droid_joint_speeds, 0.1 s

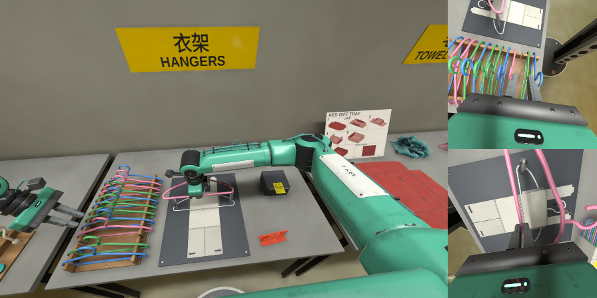R joints 76 11 -97 95 72 -81 -3, 512 61 142, 5 0 -100, 100 0 5, 6. L joints 62 93 -80 110 121 -67 -84, 410 443 226, -3 -57 -82, -100 -1 4, 22. Torso joints 755. Base. Camera 136 -6 744, 73 -8 -68, -11 -99 0

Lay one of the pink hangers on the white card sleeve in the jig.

[-0.04, 0.08, 0.07, -0.10, 0.18, 0.02, -0.20, 1.00, -0.16, 0.00, -0.15, -0.04, -0.07, 0.31, -0.22, 0.80, 0.001, 0.000, 0.000, 0.00]
